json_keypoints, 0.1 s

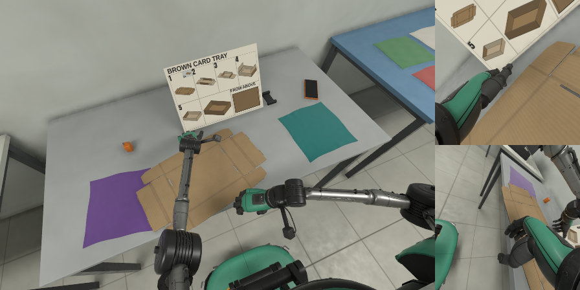R 327 -30 852, 0 0 -100, 43 90 0, 47, tips 15 16 124, 21 78 125, 4 78 126, -12 78 122, -28 80 109. L 675 79 815, 0 1 -100, -100 6 0, 0, tips 64 -96 80, 23 -80 105, 5 -84 111, -13 -78 106, -31 -68 91. Base. Camera 201 111 1601, 49 -15 -86, -34 -94 -4
{"right": {"points": [327.3, -29.9, 971.8, 312.8, -60.7, 851.9, 341.3, 0.0, 851.6], "thumb": [14.8, 15.8, 124.4], "index": [21.2, 77.7, 125.2], "middle": [3.9, 78.2, 125.6], "ring": [-12.3, 78.3, 121.8], "little": [-28.0, 80.2, 109.0]}, "left": {"points": [675.6, 78.0, 934.5, 665.3, 79.2, 814.5, 685.3, 78.0, 814.5], "thumb": [63.9, -95.9, 79.7], "index": [23.1, -80.3, 104.9], "middle": [4.9, -84.4, 111.3], "ring": [-13.0, -78.3, 105.5], "little": [-31.4, -68.5, 91.5]}, "base": [0.0, 0.0, 0.000]}

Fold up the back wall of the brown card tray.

{"right": {"points": [327.1, -30.0, 971.8, 312.7, -60.8, 851.9, 341.2, -0.2, 851.6], "thumb": [14.6, 16.3, 124.8], "index": [21.1, 77.3, 126.1], "middle": [4.0, 78.1, 125.7], "ring": [-12.3, 78.1, 121.8], "little": [-27.9, 80.1, 109.0]}, "left": {"points": [675.7, 77.9, 934.2, 665.5, 79.1, 814.2, 685.4, 78.0, 814.1], "thumb": [63.9, -96.2, 79.0], "index": [23.3, -80.8, 105.1], "middle": [4.9, -84.3, 111.2], "ring": [-13.0, -78.8, 105.4], "little": [-31.4, -68.4, 91.4]}}
